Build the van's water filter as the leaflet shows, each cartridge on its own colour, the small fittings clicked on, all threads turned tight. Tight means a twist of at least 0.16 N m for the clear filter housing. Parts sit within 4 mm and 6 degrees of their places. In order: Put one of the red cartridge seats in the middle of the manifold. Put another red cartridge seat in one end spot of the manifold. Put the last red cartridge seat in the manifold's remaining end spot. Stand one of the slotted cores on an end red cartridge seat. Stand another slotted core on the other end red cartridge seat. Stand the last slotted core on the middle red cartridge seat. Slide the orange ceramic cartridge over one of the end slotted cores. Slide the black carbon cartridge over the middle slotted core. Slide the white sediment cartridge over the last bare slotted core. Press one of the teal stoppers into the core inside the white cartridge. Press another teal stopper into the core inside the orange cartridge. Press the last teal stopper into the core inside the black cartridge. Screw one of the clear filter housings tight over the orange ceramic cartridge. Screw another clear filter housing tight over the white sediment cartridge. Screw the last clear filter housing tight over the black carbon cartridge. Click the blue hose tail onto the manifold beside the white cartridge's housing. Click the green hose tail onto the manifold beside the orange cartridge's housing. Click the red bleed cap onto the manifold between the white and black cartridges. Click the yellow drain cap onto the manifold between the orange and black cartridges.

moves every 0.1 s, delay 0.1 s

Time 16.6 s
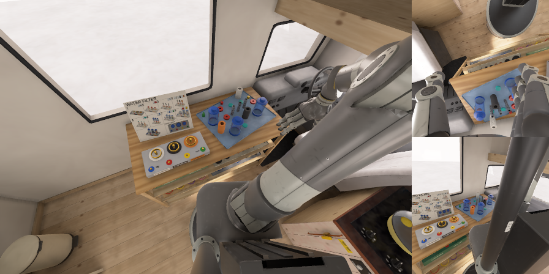C557 R618641356500600500400500496152t500408676i530590678m500590678r470590678e565527286

hold
Ri500503499r500503499
Ri500513494r500513494
Ri500520490r500520490
Ri500528483r500528483
Ri500522485r500522485
Ri500512491r500512491
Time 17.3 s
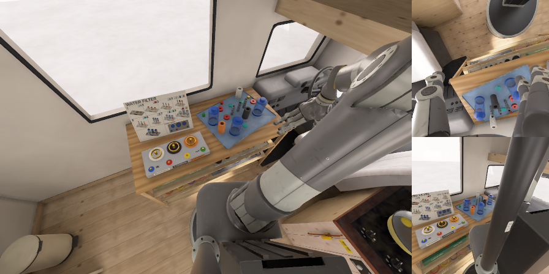C557 R618641356500600500400500496152t500407676i530615665m500590678r470615665e565527286

Ri500506494r500506494
hold
Rt500501500m500499500
R496495500t500509500m500491500
R490488501500499500500t500512500m500488500
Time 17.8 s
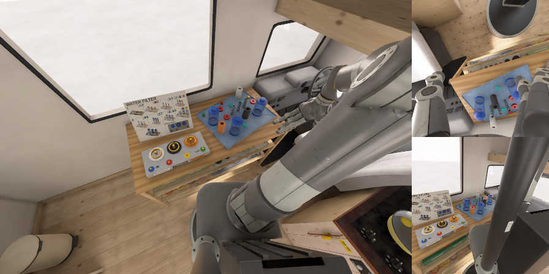C557 R618641356500600500400500496152t500408676i530619662m500589678r470619662e565527286

R475488502500498500500t500511499m500489499
R457494503500496500500t500509499m500490499
R445500504500495500500t500508500m500489500
R439505505500494500500t500507500m500488500
R438509505500493500500t500507500m500488500
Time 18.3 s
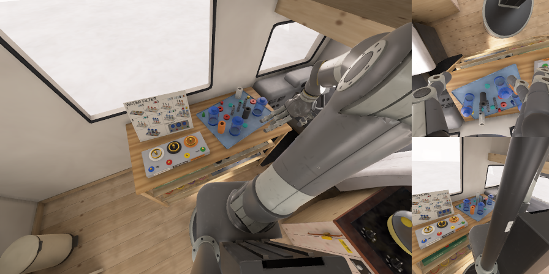C557 R597638358500600500401500489123t500424676i530619662m500570678r470619662e555524282

R439512505500493501500t500507500m500488500
R439513505500492501500t500507500m500488500
R439513505500492501500t500508500m500488500
R439514504500492501500t500509500m500495500
R439514504500491501500t500509500m500495500
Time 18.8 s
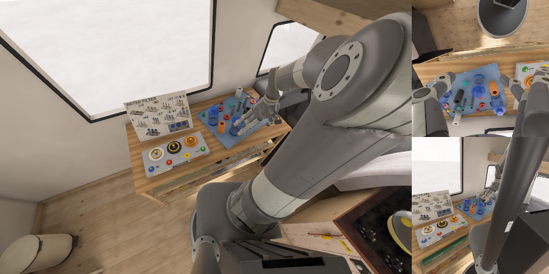C557 R566644361501600500403501476098t500432676i530619662m500554678r470619662e545522280

R439514505500491501500t500510500
R439514505500491501500t500510500
R439514505500492501500t500504500m500499500
R439514505500492500500t500509499i500504497m500480497r500504497
R439514505500492501500t500502499i500506495m500499500r500506495
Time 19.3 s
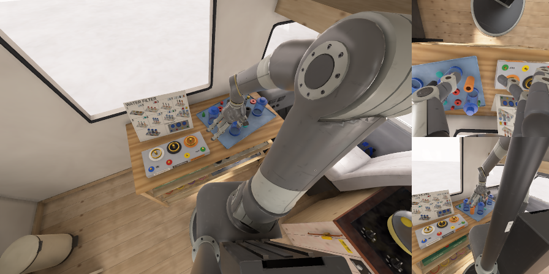C557 R529653363501600500409500459081t500445676i530619662m500549678r470619662e542523285

R439514506500492501500t500504500e499509528
R439514505500492501500e496511531
R439514505501493501500i500501499r500501499e491512532
R441514504501494501500
R446514504500495501500
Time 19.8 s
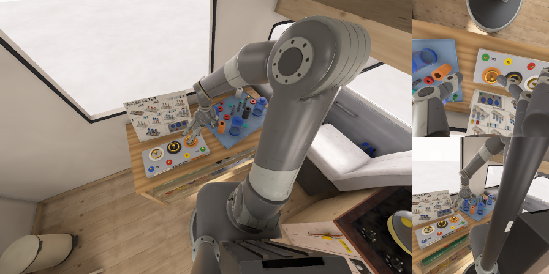C557 R498660366501600500415500447075t500449676i530625657m500548678r470625657e539528302

R459512504500496501500
R473509503
R486505501501499501500i500502498r500502498
R496502500
hold
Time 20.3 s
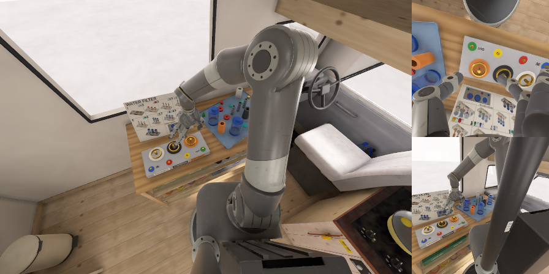C557 R477666367500600500418500442075t500449676i530623658m500548678r470623658e532534314

hold
hold
hold
hold
B500500495
B500500486
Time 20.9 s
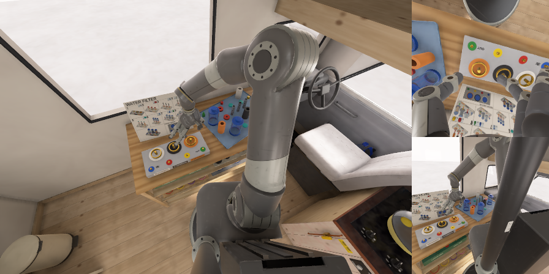C557 R477666367500600500419500442075t500449676i530623659m500548678r470623659e532534314

B500500476
B500500468
B500500460
R501500500 B500500452
B500500445
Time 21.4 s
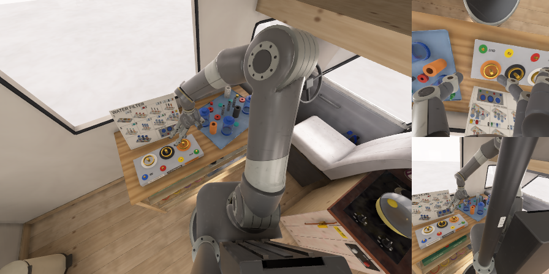C557 R478666367500600500419500442075t500449676i530623659m500548678r470623659e531534314

R501500501 B500500439
B500500433
B500500429
R501499500 B500500426
B500500423
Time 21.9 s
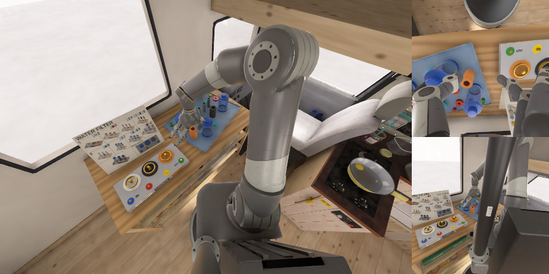C557 R478666368500600500419500442075t500449676i530623659m500548678r470623659e531534314

B500500421
B500500420
B500500421
B500500423
B500500425
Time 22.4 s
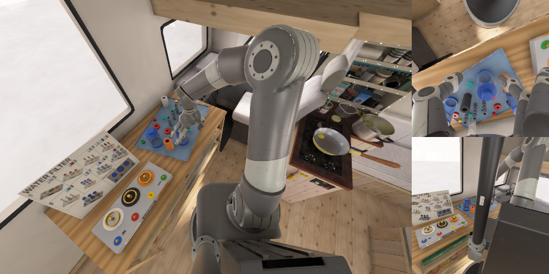C557 R478666368500600500419500442075t500449676i530623659m500548678r470623659e531534313

B500500429
B500500434
B500500439
B500500446
B500500453
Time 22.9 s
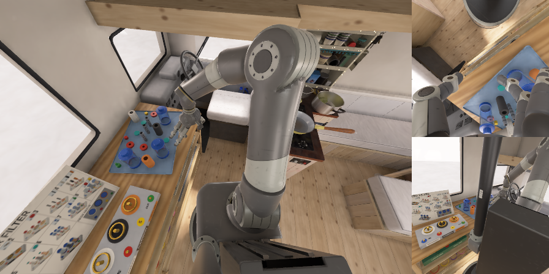C557 R478666368500600500419500442075t500449676i530623659m500548678r470623659e531534313

R499500499 B500500461
B500500469
B500500478
B500500486
R499500499 B501500495
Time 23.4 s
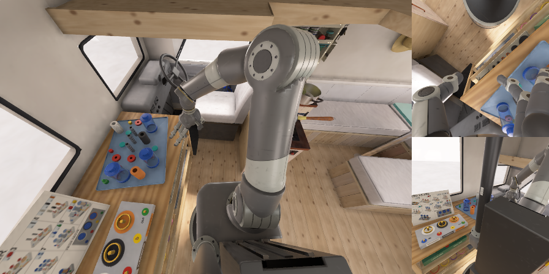C557 R478666367500600500419500442075t500449676i530623659m500548678r470623659e532534314

B510500499
B524500499
B539500498
B549500498
B553500497
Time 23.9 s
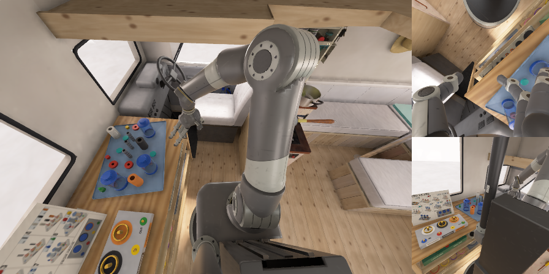C557 R477666367500600500419500442075t500449676i530623659m500548678r470623659e532534311

B552500497
B545500497
B534500498
B520500498
B507500501
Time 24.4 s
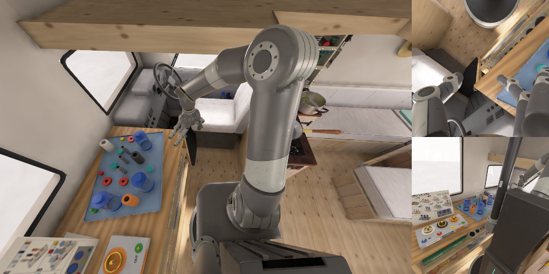C557 R477666367500600500419500442075t500449676i530623659m500548678r470623659e532534313

B502500509
R500499499 B503500520
B507500530
R499501501 B510500539
B512500548
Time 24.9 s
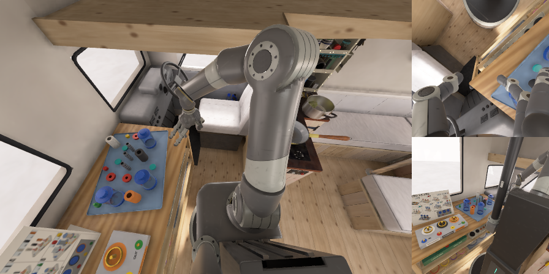C557 R477666367500600500419500442075t500449676i530623659m500548678r470623659e533534313

R499500499 B513501556
B515501563
B517501567
B518501572
R500500500500499500500 B519501576
